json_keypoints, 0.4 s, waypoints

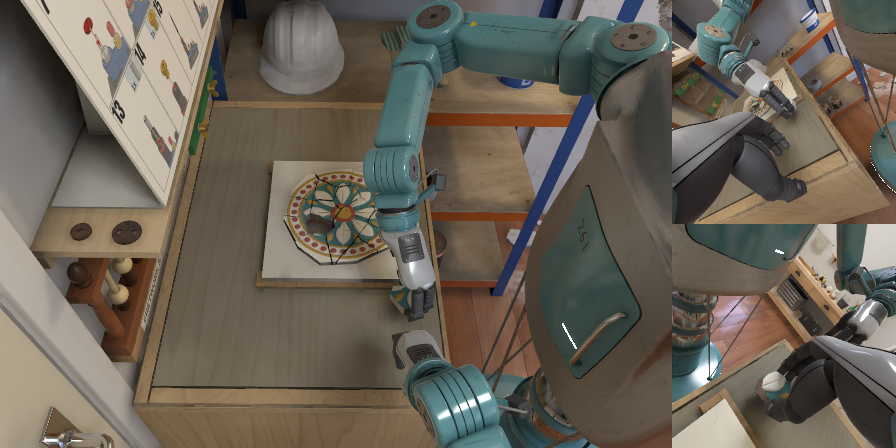R 336 -73 62, 1 0 -100, -24 97 0, 37, tips 15 20 124, 22 71 125, 4 73 126. L 349 83 87, 0 0 -100, -19 98 0, 50, tips 15 -14 125, 21 -79 126, 4 -79 125. Base. Camera 479 389 842, -3 -62 -79, -100 3 1
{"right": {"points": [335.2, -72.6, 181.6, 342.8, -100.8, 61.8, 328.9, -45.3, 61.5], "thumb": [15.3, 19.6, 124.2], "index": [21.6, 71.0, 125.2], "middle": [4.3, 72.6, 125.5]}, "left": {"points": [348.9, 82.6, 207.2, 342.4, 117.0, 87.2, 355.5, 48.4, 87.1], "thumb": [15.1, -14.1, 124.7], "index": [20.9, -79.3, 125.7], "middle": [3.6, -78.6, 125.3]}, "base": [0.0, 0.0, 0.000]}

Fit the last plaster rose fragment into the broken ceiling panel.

{"right": {"points": [441.9, -192.9, 192.8, 440.4, -215.2, 73.0, 443.7, -172.7, 72.6], "thumb": [15.4, 27.9, 122.9], "index": [21.4, 66.4, 124.4], "middle": [4.3, 68.2, 124.5]}, "left": {"points": [349.1, 82.3, 207.2, 342.6, 116.9, 87.3, 355.8, 48.0, 87.2], "thumb": [15.2, -14.2, 124.7], "index": [20.8, -79.8, 125.6]}}
